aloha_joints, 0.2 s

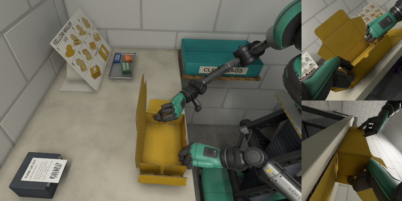R joints 18 39 -42 106 43 -8 -74, 535 -62 54, 92 10 -38, -2 98 19, 0, tips 15 39 123, 22 50 124, 6 51 126, -10 43 56, -22 41 51. L joints 11 59 -43 134 -3 -50 59, 423 131 52, 33 -10 -94, -90 27 -35, 0, tips 16 -49 121, 25 -62 124, 7 -58 124, -10 -43 56, -22 -42 51. Torso joints 253. Base. Camera 545 483 670, 2 -72 -69, -100 -4 2
[0.195, 1.024, -0.745, 2.333, -0.053, -0.866, 1.029, 0.00, 0.016, -0.049, 0.121, 0.025, -0.062, 0.124, 0.007, -0.058, 0.124, -0.010, -0.043, 0.056, -0.022, -0.042, 0.051, 0.309, 0.687, -0.729, 1.844, 0.748, -0.133, -1.285, 0.00, 0.015, 0.039, 0.123, 0.022, 0.050, 0.124, 0.006, 0.051, 0.126, -0.010, 0.043, 0.056, -0.022, 0.041, 0.051, 0.253, 0.000, 0.000, 0.000]

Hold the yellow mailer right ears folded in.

[0.201, 1.015, -0.755, 2.312, -0.042, -0.860, 1.018, 0.00, 0.011, -0.074, 0.106, 0.021, -0.041, 0.115, 0.005, -0.042, 0.116, -0.010, -0.043, 0.055, -0.022, -0.042, 0.051, 0.323, 0.689, -0.755, 1.815, 0.744, -0.083, -1.301, 0.00, 0.022, 0.075, 0.102, 0.019, 0.033, 0.115, 0.003, 0.027, 0.108, -0.010, 0.043, 0.055, -0.021, 0.041, 0.051, 0.253, 0.000, 0.000, 0.000]
